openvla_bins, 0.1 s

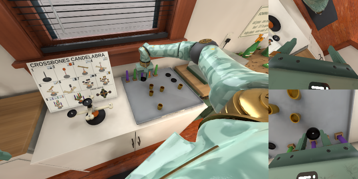R 66 -84 731, -1 66 75, -97 18 -17, 45. L -349 204 206, 0 67 74, -45 66 -60, 110. Base. Head -37 48. Camera 552, 0 -67 -74

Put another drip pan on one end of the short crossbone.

113 129 116 128 108 106 91 128 128 128 128 128 128 255 128 128 128 128 128
